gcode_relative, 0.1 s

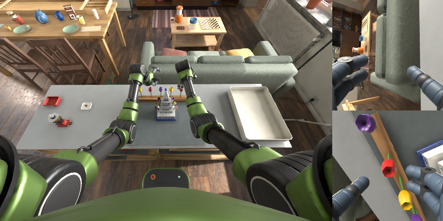R 729 -119 1011, 1 0 -100, -94 34 -1, 50, tips 0 -34 146, 12 33 146, -12 33 147. L 774 61 1061, 75 -44 -49, -52 6 -85, 54, tips 0 36 146, 12 -35 146, -12 -35 147. Base. Head 0 60. Camera 102 0 1734, 49 0 -87, 0 -100 0

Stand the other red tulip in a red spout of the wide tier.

T1 G91 G1 X0.0 Y0.0 Z0.0 A0.0 B0.0 C0.0 S50.5
T2 G91 G1 X4.7 Y5.2 Z-3.9 A3.7 B-2.8 C-6.1 S53.7
